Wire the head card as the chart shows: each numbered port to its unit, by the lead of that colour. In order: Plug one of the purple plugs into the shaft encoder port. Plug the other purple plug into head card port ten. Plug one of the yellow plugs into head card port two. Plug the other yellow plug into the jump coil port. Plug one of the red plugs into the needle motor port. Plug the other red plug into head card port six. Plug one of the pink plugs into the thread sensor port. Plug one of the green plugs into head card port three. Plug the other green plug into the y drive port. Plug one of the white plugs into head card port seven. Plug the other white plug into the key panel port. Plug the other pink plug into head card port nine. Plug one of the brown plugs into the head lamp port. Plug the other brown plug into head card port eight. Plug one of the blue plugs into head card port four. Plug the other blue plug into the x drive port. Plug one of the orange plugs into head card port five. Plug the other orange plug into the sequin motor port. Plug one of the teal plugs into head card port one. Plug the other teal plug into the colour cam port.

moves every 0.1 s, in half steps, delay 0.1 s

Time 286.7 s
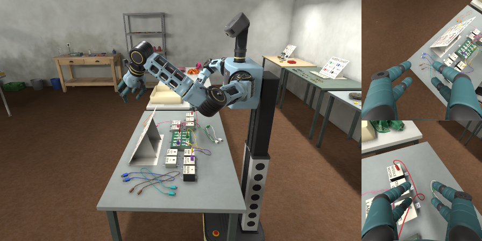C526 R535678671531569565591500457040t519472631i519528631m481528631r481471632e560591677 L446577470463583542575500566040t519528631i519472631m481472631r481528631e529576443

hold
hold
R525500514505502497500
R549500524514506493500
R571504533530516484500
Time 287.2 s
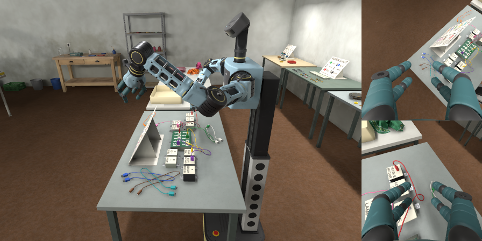C526 R536677672532568566590500457040t519472631i519528631m481528631r481471632e560591677 L446577470463583542575500566040t519528631i519472631m481472631r481528631e529576443

R578516532543524475500t500504500i500496500m500496501r500505500
R574550529547528473500t500507498i500489497m500490498r500512497
R563588526542524473500t500504500i500496500m500497500r500504499
R552620522530518480500t500508498i500487497m500488497r500513496
R545634517519510488500t500499501i500502501m500502501r500497501
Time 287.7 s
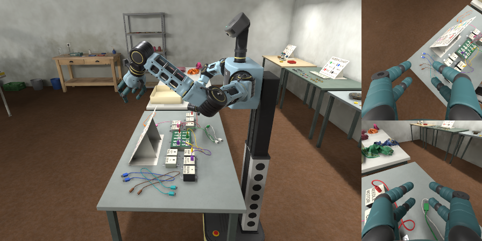C526 R551686679552541575582500443029t519477631i519522630m481522630r481479630e554599673 L446577470463583542575500567040t519528631i519472631m481472631r481528631e529576443

R538622512509504495500m500503501
R530600509504502498500
R519564506
hold
hold
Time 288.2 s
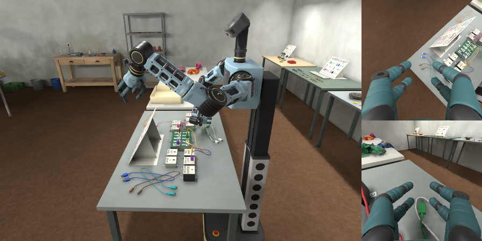C526 R557707681557533575580500440031t519476631i519523631m481524631r481476631e548618660 L446577470463583542575500566040t519528631i519472631m481472631r481528631e529576443

hold
hold
hold
R502526499499498503500
R499552498
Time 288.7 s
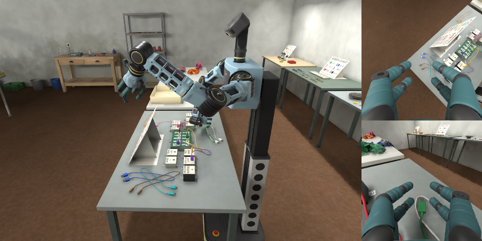C526 R557708682556534575580500440031t519476631i519523631m481524631r481476631e549618659 L446577470463583542575500566040t519528631i519472631m481472631r481528631e529576443

R499562498
R499554498
R502536499
R502524499
hold
